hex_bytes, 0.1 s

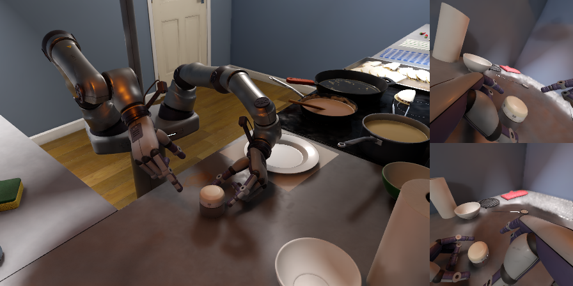R -89 456 623, 59 81 2, -5 6 -100, 71, tips 17 -13 135, 28 114 137, 5 36 99, -11 30 88. L 25 523 621, -78 46 -42, -42 12 90, 53, tips 17 0 137, 27 -103 139, 6 -36 98, -11 -31 88. Camera 564, 0 52 85, 100 0 0

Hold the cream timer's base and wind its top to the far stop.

7FF8008008008008005348008008008008008008008008008008008007E880886C8008008008B0800800800800800800800800800800800800
